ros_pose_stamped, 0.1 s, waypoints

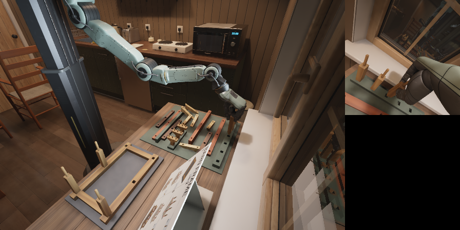R 828 -287 99, 3 -1 -100, 86 -51 3, 6, tips 19 36 148, 22 70 150, 8 54 76, -13 45 70. Base. Camera 533 -960 594, -1 82 -57, 100 1 -2
pose: {position: {x: 0.8276, y: -0.2870, z: 0.0990}, orientation: {x: 0.869, y: 0.494, z: 0.008, w: 0.012}}
gripper: {position: 0.0060}
thumb: {thumb_x: 0.0194, thumb_y: 0.0364, thumb_z: 0.1482}
index: {index_x: 0.0215, index_y: 0.0695, index_z: 0.1498}
middle: {middle_x: 0.0084, middle_y: 0.0536, middle_z: 0.0762}
ring: {ring_x: -0.0132, ring_y: 0.0452, ring_z: 0.0705}
base: {forward: 0.0000, left: 0.0000, turn_left: 0.000}

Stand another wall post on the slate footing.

pose: {position: {x: 0.8249, y: -0.2873, z: 0.1109}, orientation: {x: 0.865, y: 0.502, z: 0.007, w: 0.013}}
gripper: {position: 0.0000}
thumb: {thumb_x: 0.0215, thumb_y: 0.0552, thumb_z: 0.1426}
index: {index_x: 0.0246, index_y: 0.0507, index_z: 0.1427}
middle: {middle_x: 0.0083, middle_y: 0.0536, middle_z: 0.0760}
ring: {ring_x: -0.0133, ring_y: 0.0457, ring_z: 0.0701}
base: {forward: -0.0001, left: 0.0000, turn_left: 0.000}
